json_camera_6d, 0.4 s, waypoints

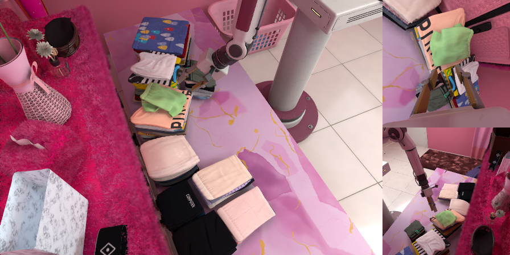R -10 -173 1033, -58 30 76, -78 -47 -41, 54. Camera 1019, -4 -53 -85
{"arm": {"position": [-0.010, -0.173, 1.033], "rotation": [-0.227, 0.832, -0.506, -0.782, -0.465, -0.414], "gripper": 0.054}}

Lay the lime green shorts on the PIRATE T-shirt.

{"arm": {"position": [-0.039, -0.135, 0.996], "rotation": [-0.289, 0.818, -0.497, -0.768, -0.509, -0.390], "gripper": 0.054}}
